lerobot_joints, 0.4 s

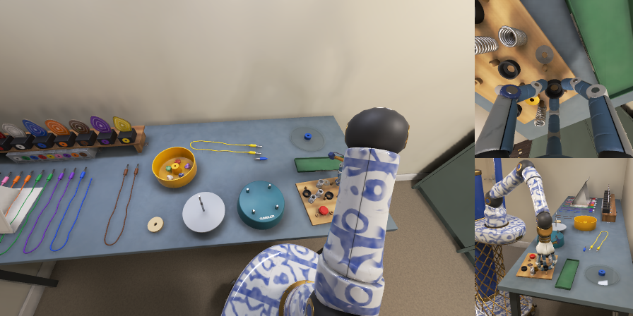R joints -8 49 -28 92 31 47 6, 561 -98 42, 1 2 -100, 77 -64 -1, 26, tips 0 -20 146, 19 11 146, -18 11 147. Torso joints 586. Base. Head 19 52. Camera 11 175 753, 58 20 -79, 32 -95 0
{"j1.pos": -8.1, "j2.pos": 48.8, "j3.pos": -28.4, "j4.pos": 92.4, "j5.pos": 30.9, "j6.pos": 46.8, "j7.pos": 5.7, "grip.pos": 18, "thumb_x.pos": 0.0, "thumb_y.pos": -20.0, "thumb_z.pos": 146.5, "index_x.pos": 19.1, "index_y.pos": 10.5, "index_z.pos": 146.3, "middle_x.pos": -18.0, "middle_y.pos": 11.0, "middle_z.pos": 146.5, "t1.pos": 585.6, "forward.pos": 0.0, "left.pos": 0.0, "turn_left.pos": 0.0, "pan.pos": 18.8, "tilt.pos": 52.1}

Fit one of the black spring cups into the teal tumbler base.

{"j1.pos": -18.9, "j2.pos": 38.1, "j3.pos": -32.4, "j4.pos": 101.3, "j5.pos": 27.2, "j6.pos": 48.7, "j7.pos": 13.0, "grip.pos": 8, "thumb_x.pos": 0.0, "thumb_y.pos": -10.3, "thumb_z.pos": 142.0, "index_x.pos": 8.7, "index_y.pos": 4.2, "index_z.pos": 141.2, "middle_x.pos": -6.3, "middle_y.pos": 4.2, "middle_z.pos": 140.5, "t1.pos": 585.3, "forward.pos": 0.0, "left.pos": 0.1, "turn_left.pos": 0.0, "pan.pos": 18.8, "tilt.pos": 52.1}
